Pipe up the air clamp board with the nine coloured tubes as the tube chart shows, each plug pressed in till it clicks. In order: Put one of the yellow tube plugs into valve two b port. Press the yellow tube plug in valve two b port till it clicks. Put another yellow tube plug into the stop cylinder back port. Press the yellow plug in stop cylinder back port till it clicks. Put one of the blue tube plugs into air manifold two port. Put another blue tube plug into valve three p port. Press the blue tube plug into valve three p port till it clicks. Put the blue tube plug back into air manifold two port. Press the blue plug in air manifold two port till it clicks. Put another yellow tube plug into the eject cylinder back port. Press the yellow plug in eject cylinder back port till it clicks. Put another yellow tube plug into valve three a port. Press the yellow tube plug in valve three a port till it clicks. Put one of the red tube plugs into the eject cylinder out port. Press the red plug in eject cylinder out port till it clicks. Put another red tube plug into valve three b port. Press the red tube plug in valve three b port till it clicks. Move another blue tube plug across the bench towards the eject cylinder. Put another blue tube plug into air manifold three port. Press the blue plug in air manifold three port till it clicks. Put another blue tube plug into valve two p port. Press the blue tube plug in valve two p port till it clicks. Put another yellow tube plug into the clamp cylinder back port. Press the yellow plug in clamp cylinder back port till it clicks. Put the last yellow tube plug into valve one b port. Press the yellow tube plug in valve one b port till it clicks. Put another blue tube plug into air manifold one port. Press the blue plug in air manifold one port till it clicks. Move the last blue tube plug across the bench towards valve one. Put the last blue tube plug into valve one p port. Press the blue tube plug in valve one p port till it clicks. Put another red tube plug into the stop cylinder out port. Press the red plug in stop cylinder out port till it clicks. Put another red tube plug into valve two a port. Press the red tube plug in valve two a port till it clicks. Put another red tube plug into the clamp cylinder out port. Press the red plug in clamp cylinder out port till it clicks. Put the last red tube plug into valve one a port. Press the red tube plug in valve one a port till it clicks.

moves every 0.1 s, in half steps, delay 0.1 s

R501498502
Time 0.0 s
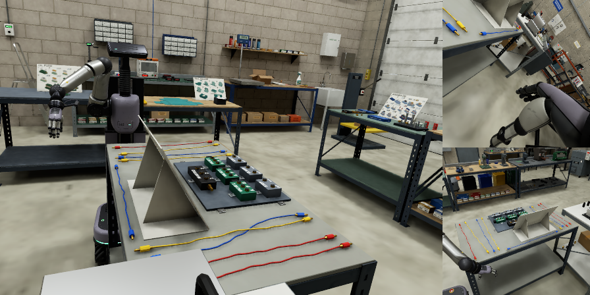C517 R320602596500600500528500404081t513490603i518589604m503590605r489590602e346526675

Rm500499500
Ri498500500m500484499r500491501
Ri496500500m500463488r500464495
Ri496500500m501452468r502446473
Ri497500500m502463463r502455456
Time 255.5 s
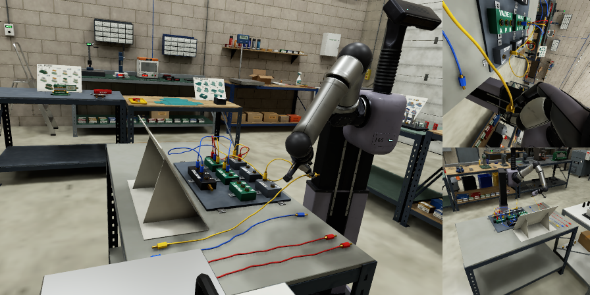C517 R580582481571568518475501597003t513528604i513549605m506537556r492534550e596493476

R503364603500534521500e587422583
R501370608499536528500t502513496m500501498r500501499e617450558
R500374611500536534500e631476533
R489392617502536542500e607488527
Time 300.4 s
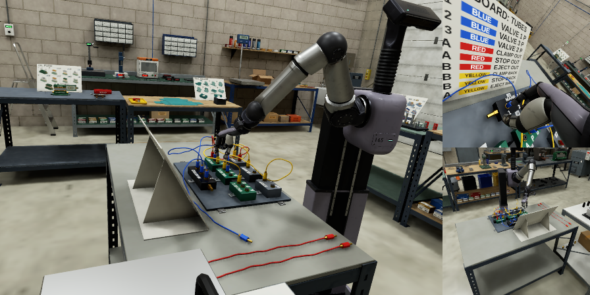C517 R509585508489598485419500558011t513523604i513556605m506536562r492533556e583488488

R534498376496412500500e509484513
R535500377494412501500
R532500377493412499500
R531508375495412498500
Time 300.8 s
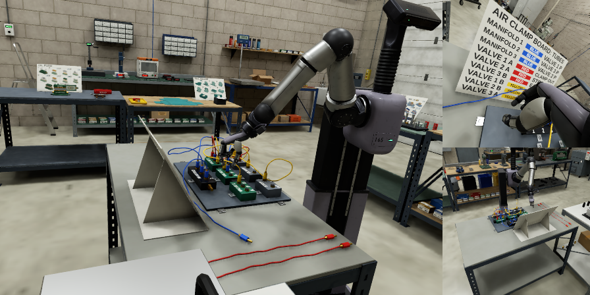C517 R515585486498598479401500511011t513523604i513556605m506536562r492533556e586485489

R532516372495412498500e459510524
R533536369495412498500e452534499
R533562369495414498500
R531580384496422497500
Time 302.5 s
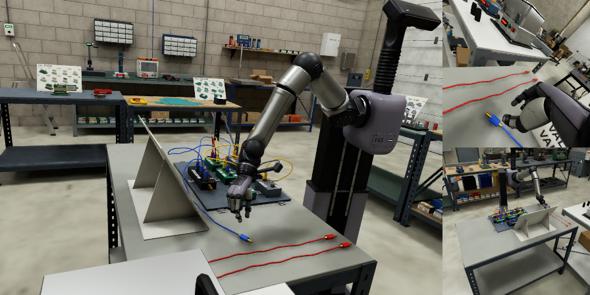C517 R526608444520597483435500424011t513523604i513556605m506536562r492533556e566504488

R508570502
R505562502
R504548503
R503528501
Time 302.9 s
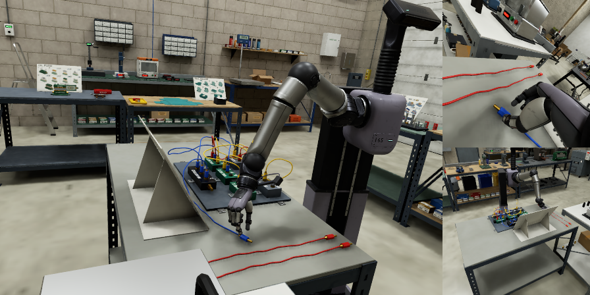C517 R527619444520597483433500425011t513523604i513556605m506536562r492533556e564512485

R504516503
R503506501
hold
hold
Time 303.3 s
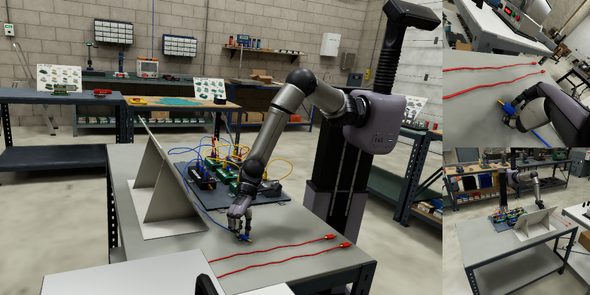C517 R527623444520597483433500425011t513523604i513556605m506536562r492533556e563515484

hold
Rt500504500i500495500
hold
R502498499501500502500t500504500i500495500
Rt500504500i501495500
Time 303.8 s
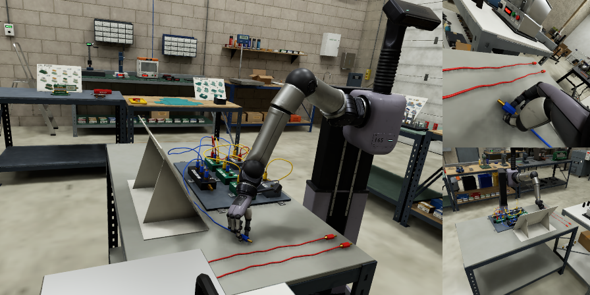C517 R527623444520597483433500425006t513526604i513552605m506536562r492533556e563515484

Rt500504500i501495500
Rt500501499i500498499
Rt500505498i500494497m500500499r500500499
Rt500509497i501490496m500500497r500500497
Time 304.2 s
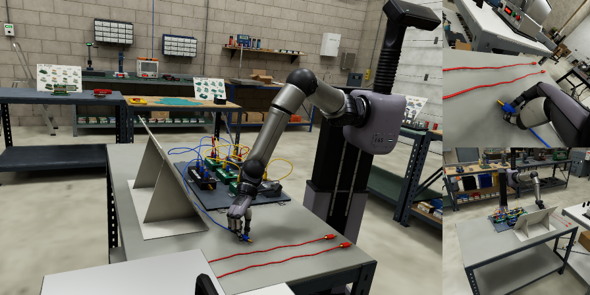C517 R527623444519597483433500425004t513526604i513550606m506536562r492533556e563515484

R501488502t501512496i502488496
R501468502t501512496m500500497
R504438503m500500497r500500498
R506410503500502500500r500500498
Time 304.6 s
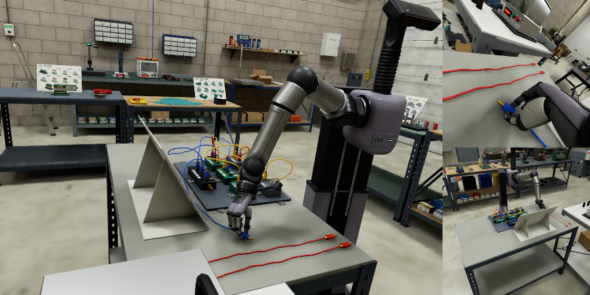C517 R527620444519597483434500425003t513528604i513549605m506537559r492534553e563514484

R525404516500504500500m500500497r500500498
R555416536500508500500
R587444558500510500500m500500497r500500498
R606472571500510500500
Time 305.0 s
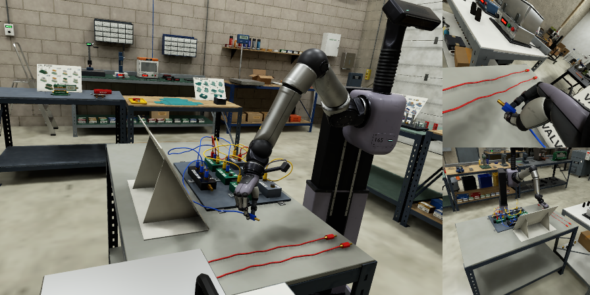C517 R532606448519597482431500427003t513528604i513549605m506537556r492534551e570501486

R607508574500510500500
R599544567500510500500t502511497m500501498r500501498
R576572553500508500500
R547584534500506500500
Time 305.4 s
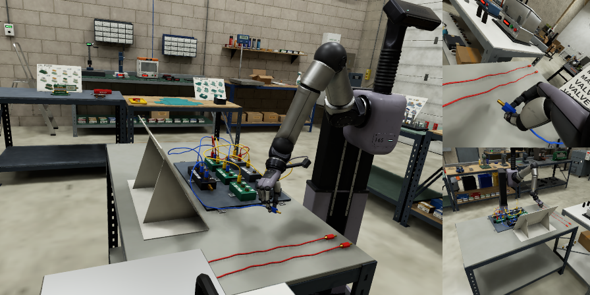C517 R550608459517597481427499431003t513528604i513549605m506537554r492534549e580496482

R524578519502504499500
R511560508r500501499
R505540504
R504522503
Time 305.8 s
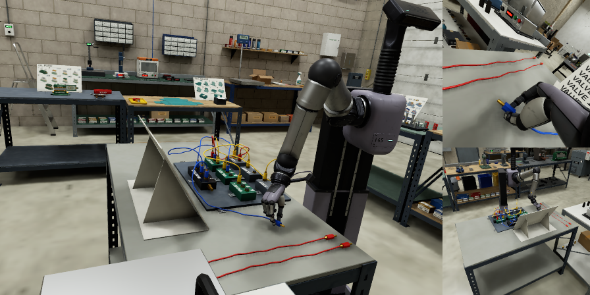C517 R554621462517597481426500433003t513528604i513549605m506538553r492535548e577507475

R503510501
hold
hold
R502500499
hold
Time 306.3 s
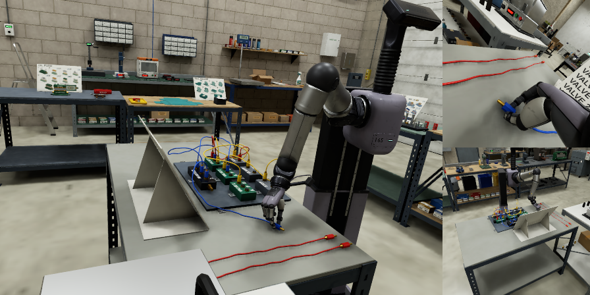C517 R554623462517597481426500433003t513528604i513549605m506538553r492535547e575510475

hold
Rt501509497i501491497r500501500
R503498501501500502500t500503499i500497499r500501500
Rt500499500i500501500r500499500
Rt500498500i500502500r500499500
R503498501501500502500t500497500i500503500
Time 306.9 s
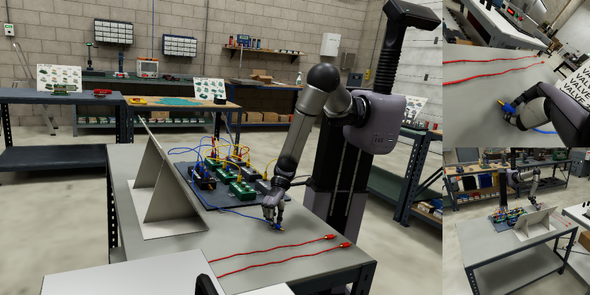C517 R554623462517597482426500433005t513526604i513551605m506538553r492536547e576510474

R503496501t500497500i499503500
R501482502
R500466500i500503500m500500503r500499503
R500446500m500500504r500499504
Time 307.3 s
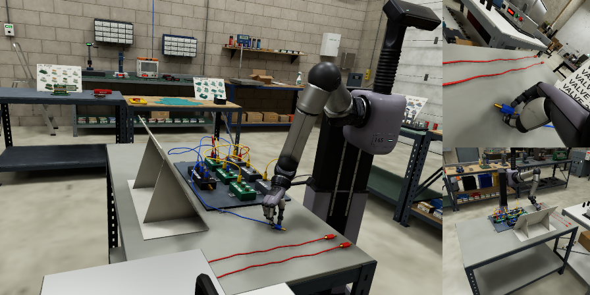C517 R554622462516597482426500433010t513524604i513554605m506538553r492535547e576509474

R503434501i500502500m500498505r500498505
R503432501m499499505r500499505
R503440501t500499500m499500503r500500504e533448519
R501456502m500501503
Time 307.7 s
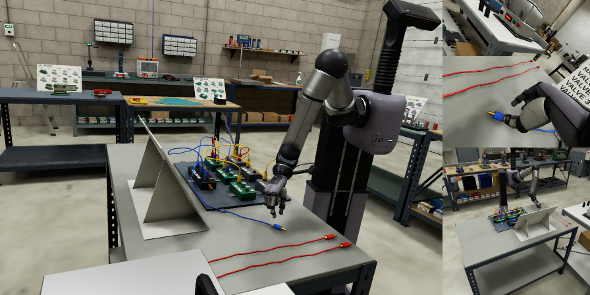C517 R554611462516597482426500433010t513523604i513556605m505536559r492533553e581500477

R501472502m500500502r500501502
Rm500500503r500500501
Rm500500502
hold
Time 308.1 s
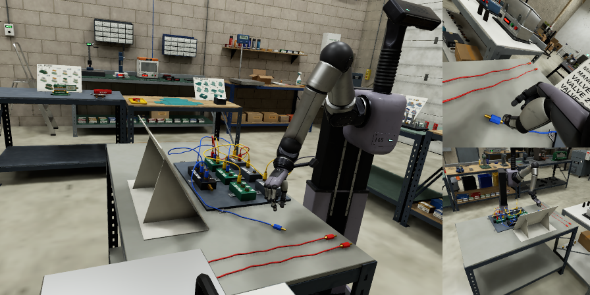C517 R554607463516597482426500433011t513523604i513556605m505537561r492534555e584495479

R502498499
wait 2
R503486501501506502500
R503476501505516504500
R504476500511534508500
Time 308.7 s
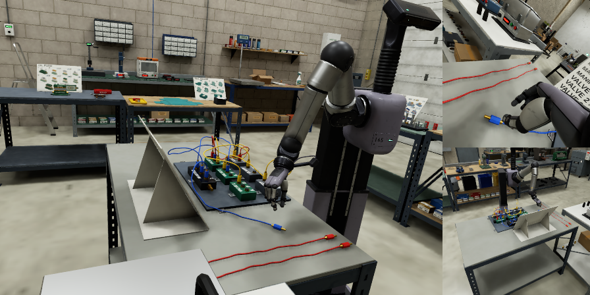C517 R554606462515597482424500434011t513523604i513556605m505537562r492534555e585495480

R506484499517550511500
R506492499523566513500
R505498497526574511500
R504500495528580510500
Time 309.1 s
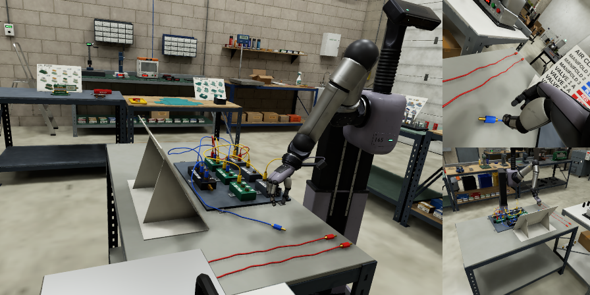C517 R554603463505599489408500460011t513523604i513556605m505537562r492534555e600493475

R505502497529580507500
R505502497530582502500
R505502497530582497500
R504502495530582493500e545576469
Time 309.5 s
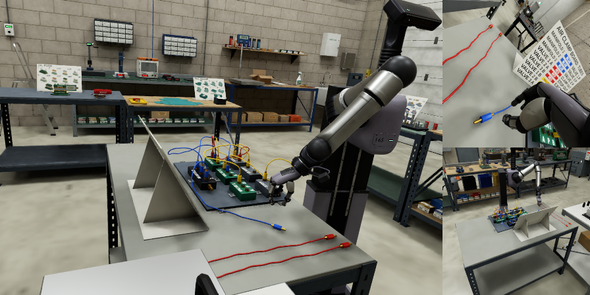C517 R554604462500600506400500506011t513523604i513556605m505537562r492534555e623502467

R503502496529580491500
R499502498529582487500
R498502501528582485500
R496502502526582481500
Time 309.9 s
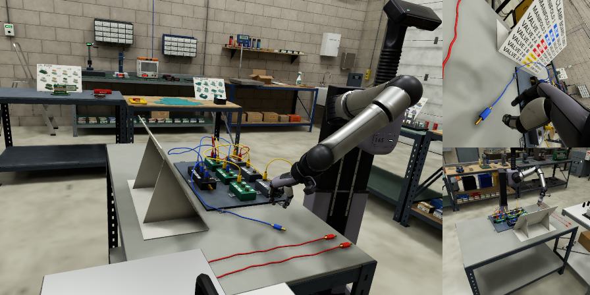C517 R554605462512597519414501551011t513523604i513556605m505537562r492534555e627514462

R497502504523580479500
R497500504519580476500
R498500505517582473500
R497500506514582470500
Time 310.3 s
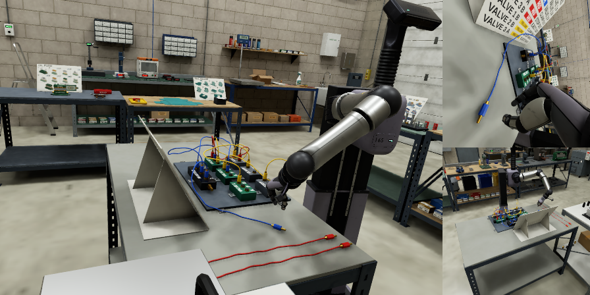C517 R554605462534592521447500585011t513523604i513556605m505537562r492534555e613521458

R498502508509582470500
R498502508506580469500
R498502508502580470500
R500504509498580467500
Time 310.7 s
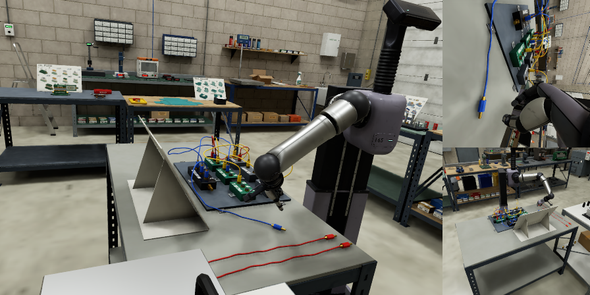C517 R554605462556583504493500600011t513523604i513556605m505537562r492534555e593527460

R500504509495580469500
R500504509492572472500
R500502509491560480500
R501502506492544486500e449490536
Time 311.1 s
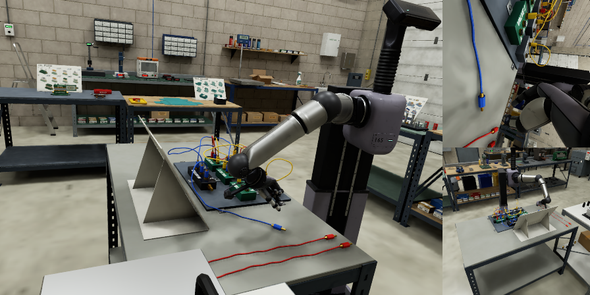C517 R554606462565572475537500593011t513523604i513556605m505537562r492534555e578529467

R504504503494530489500
R504506503496518493500
R504506503
R503504501
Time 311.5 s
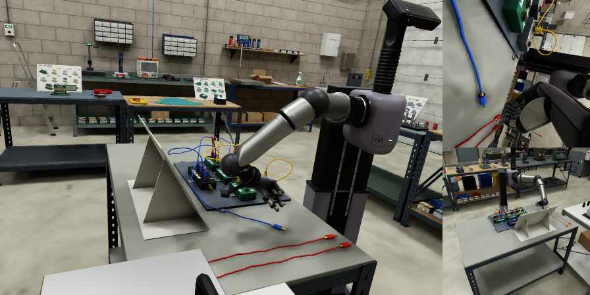C517 R554607462563567461553500585011t513523604i513556605m505537562r492534555e571528471

hold
hold
hold
R501520502501498502500
R501542502
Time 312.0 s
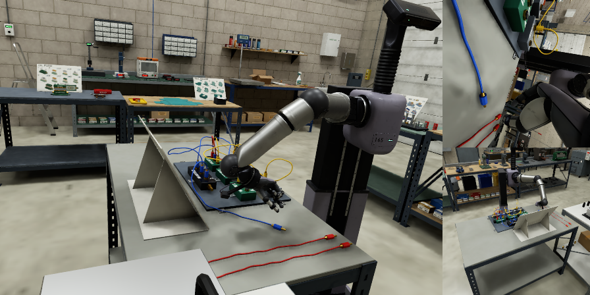C517 R554607462563567461553500585011t513523604i513556605m505537562r492534555e570528472

R501564502500498500500
R501570502
R501562502498498501500
R501548502
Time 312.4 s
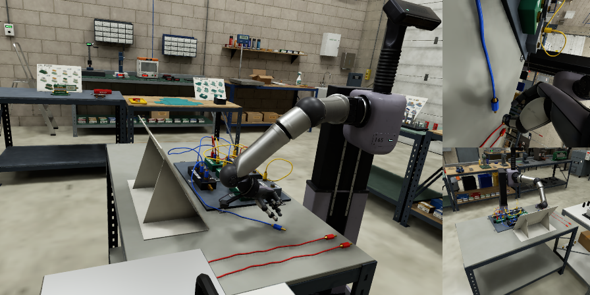C517 R554616463564567462552499585011t513523604i513556605m505537562r492534555e569536472

R501530502
R503518501
hold
hold
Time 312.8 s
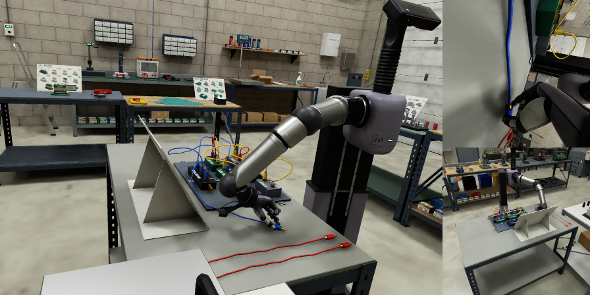C517 R554623463564567462552500586011t513523604i513556605m505537562r492534555e567541473

hold
hold
Rt500504500i500495500
hold
Ri501494500
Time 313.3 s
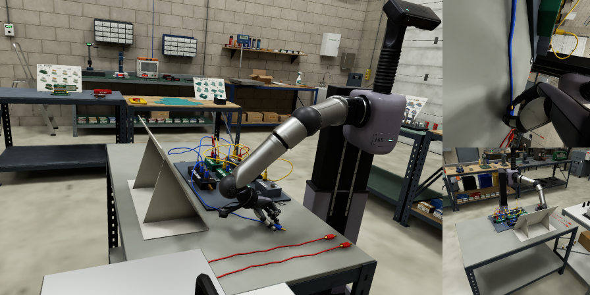C517 R554624463564567462552500586009t513524604i513554606m505537562r492534555e567542473

Rt500503500i501494500
Rt500503500i501494500
Rt500499500i500498499
Rt500504499i500495498m500500499
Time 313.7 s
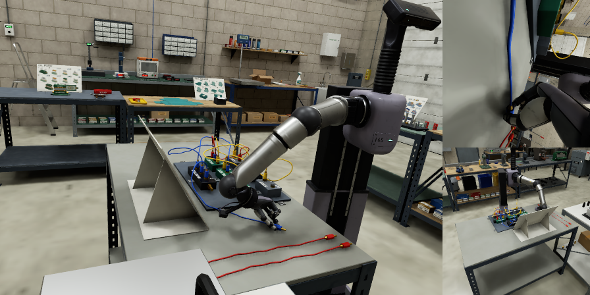C517 R554624463564567462552500586005t513526604i513550606m505537562r492534555e568542473

Rt501509497i502491496m500500497r500500498
Rt501507498i501495498
Rt501505499i501496499m500500497r500500497
R501486502501500502500t500506499i500495499m500500497
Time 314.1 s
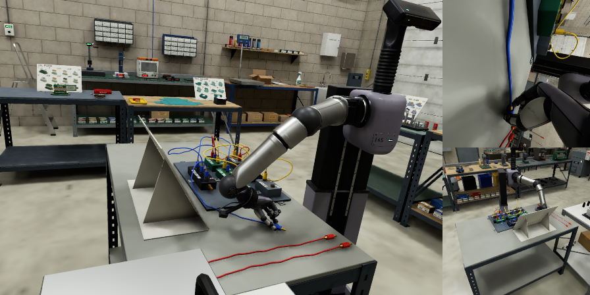C517 R554624463564567462552500586004t513526604i514549605m505537560r492534554e568542473

R501464502r500500498
R503434501506500506500i501493498m500500497r500500498
R504402500511502517500t501506498r500500498
R507376501521502532500m500500498r500501498
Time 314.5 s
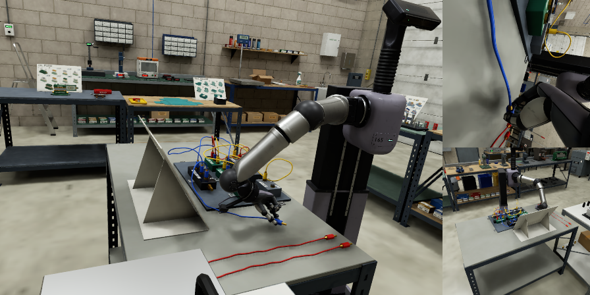C517 R554617463562569463552500586004t513527604i513549606m506537557r492534551e569537472

R506358503530504548500t501507498
R500360518535506558500t501509498i501492497m500500498r500501498
R490376541540506563500t501510497i501490496
R478404566542506566500t501511497i501489496r500501498e612452477
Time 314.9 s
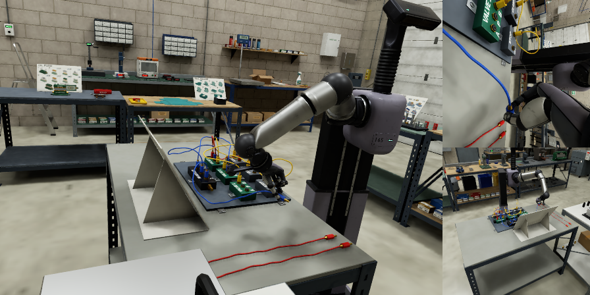C517 R553595464539589475554500584004t513527604i513549605m506537555r492535549e583516467

R470434584544506565500t501513496i502488496m500501499e600486474
R465460596545506564500t501514495i502487495
R463480601545504564500r500501499
R461492605548504565500m500500499
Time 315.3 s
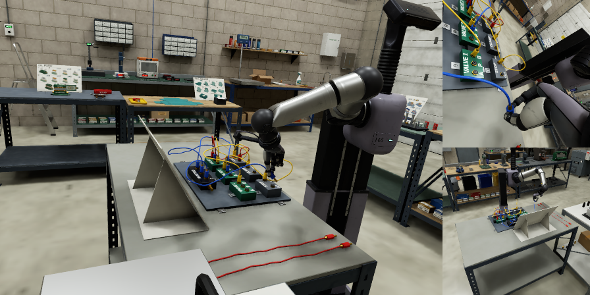C517 R547585479502600498557500582003t513527604i513549605m506538553r492536548e601510463

R459500610548504565500t502513496
R455510617547506563500
R454524622546506561500
R457540611540504554500
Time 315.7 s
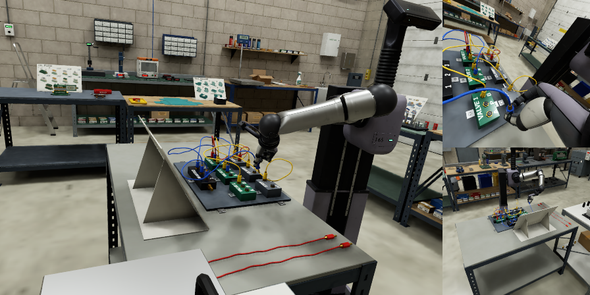C517 R538585499466590526560500580004t513527604i513549605m506538553r492537547e610521458

R466556586531504540500
R478560557519502524500
R491556530
R498542513503500505500t502510497i502491497
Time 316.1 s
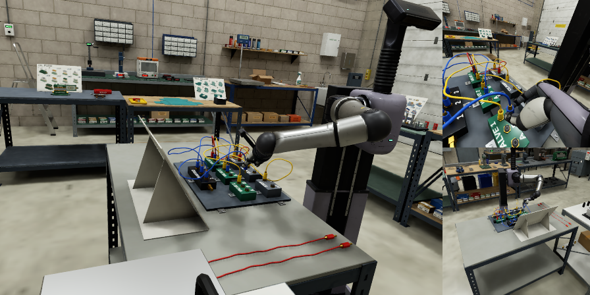C517 R532594513448575541561500579004t513527604i513548605m506538553r492537547e609538456

R502524504t501506498i501495498
R503512501m500500501r500499501
hold
Rm500499502
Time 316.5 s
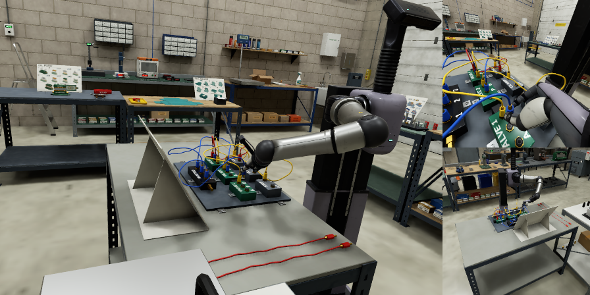C517 R532598514447574541561500579004t513527604i513549605m506538553r492536547e608542456

hold
hold
hold
hold
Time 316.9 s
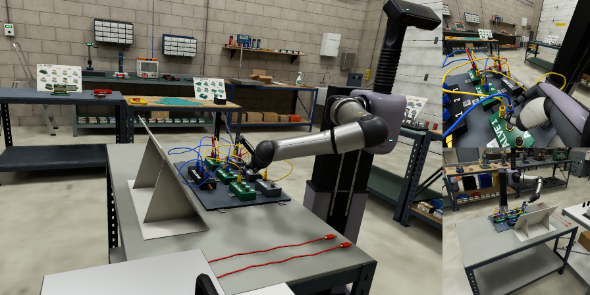C517 R532599514447574541561500579004t513527604i513549605m506537554r492536548e608542456

hold
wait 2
R504508503504500507500
R506516503505500513500
R508526502505500513500
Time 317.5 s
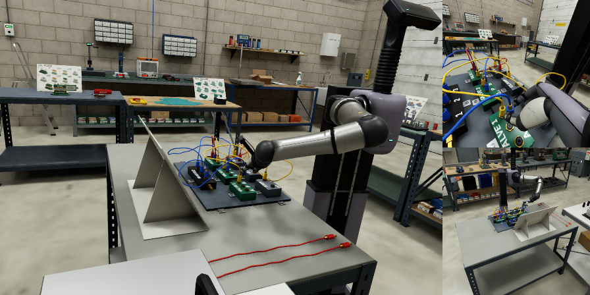C517 R532599514446574541561500579004t513527604i513549605m506537555r492536548e608542456

R507530501503500510500
R503530501
R501526502
R501518502
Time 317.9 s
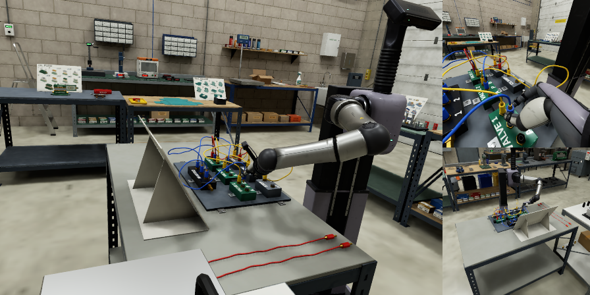C517 R532604514442569543561502579004t513527604i513549605m506537555r492536548e611547457

R503514501
R503508501496500497500
R501504502494500492500
R499502503485498481500i501493498r500500501
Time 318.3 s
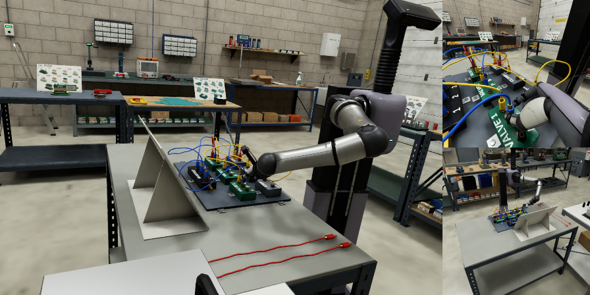C517 R532606514442569543561502579004t513527604i513549605m506537555r492536548e610549457

R497500504478498471500t500508498i501492498
R496498505471498463500t500509497i501490497m500501499r500500499
R497498506468498461500t500511497i501489497
R497498506467498459500t500512497i502488496r500501499
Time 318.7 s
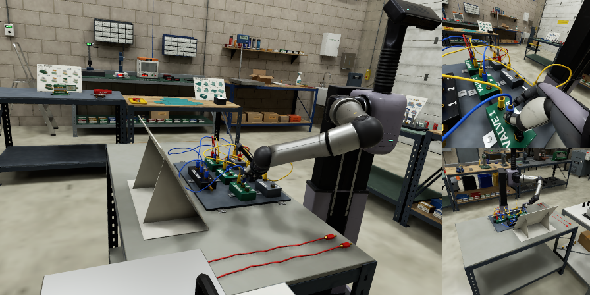C517 R532607514452581535561502579003t514527604i513549605m506537554r492536548e603541457

R497500504469498458500t500514496i502486495m500500499
R497500504469500458500
R497500504470498461500
R499502503478500471500
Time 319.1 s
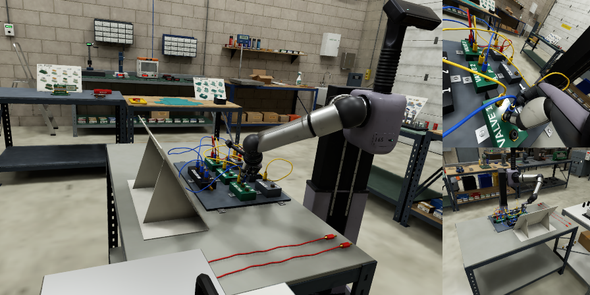C517 R532606514473594518561502579003t514528604i513549606m506538553r492536547e590529460

hold
R502502499494500494500
hold
hold
